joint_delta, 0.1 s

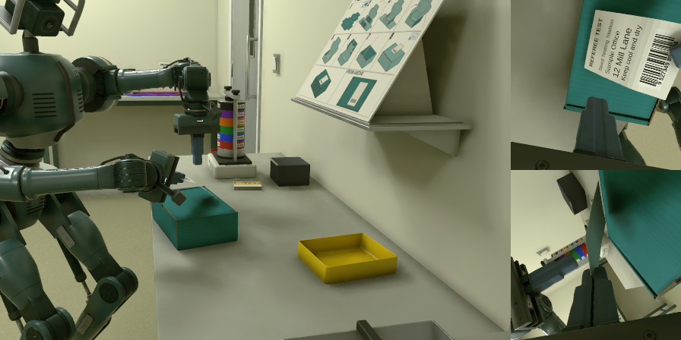R joints 57 32 -55 72 -50 67 26, 536 -45 146, -8 96 -27, -22 -28 -94, 0. L joints 97 16 -93 74 -83 91 17, 528 55 168, 0 0 -100, -65 -76 0, 0. Torso joints 313. Base. Camera 1160 -990 464, -39 88 -26, 91 41 2

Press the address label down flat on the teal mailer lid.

R474500507493507499463499 L489452496430493493478500
